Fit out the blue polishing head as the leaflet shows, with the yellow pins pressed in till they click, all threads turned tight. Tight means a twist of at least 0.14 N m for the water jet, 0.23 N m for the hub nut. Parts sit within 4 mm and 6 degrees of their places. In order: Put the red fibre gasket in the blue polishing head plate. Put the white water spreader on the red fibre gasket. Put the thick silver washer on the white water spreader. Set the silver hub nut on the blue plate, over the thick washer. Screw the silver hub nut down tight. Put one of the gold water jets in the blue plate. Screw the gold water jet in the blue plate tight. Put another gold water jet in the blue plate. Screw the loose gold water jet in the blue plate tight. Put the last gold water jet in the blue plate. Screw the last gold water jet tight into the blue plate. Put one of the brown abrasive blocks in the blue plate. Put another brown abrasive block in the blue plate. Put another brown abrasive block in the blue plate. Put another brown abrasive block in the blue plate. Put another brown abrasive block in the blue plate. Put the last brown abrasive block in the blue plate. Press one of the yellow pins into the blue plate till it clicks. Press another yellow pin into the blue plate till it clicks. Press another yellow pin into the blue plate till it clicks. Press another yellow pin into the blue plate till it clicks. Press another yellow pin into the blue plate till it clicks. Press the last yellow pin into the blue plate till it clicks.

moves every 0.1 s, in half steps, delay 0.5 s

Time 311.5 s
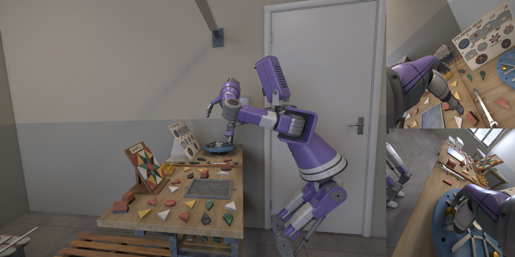C508 R569597695501600501438501421010t517529606i518564608m506544563r490542556e655541705 L536530621500600500598500480096t515512623i521394624m504394625r487393622e548517550

R501504498502586501500
R501504498502590501500e481504506 Le500498500
R501502498501596498500
R501502498501602498500
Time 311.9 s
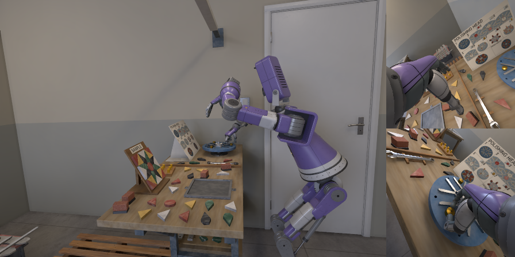C508 R569597695501600499402500483010t517529606i518564608m506544563r490542556e667542702 L536530621500600500598500480096t515512623i521394624m504394625r487393622e548517550

R500502497503606500500
R500502497503610500500
R500502497503612500500
R498502499501610498500e381484502
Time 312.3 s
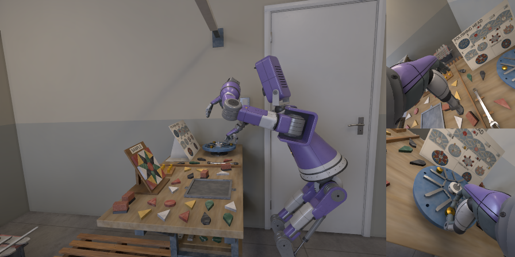C508 R570597695500600499411501546010t517530606i518564608m506544563r490542556e663542703 L536530620500600500598500480096t515512623i521394624m504394625r487393622e548517550

R498502499501610498500
R498502499501586498500
R500502500501546498500
hold
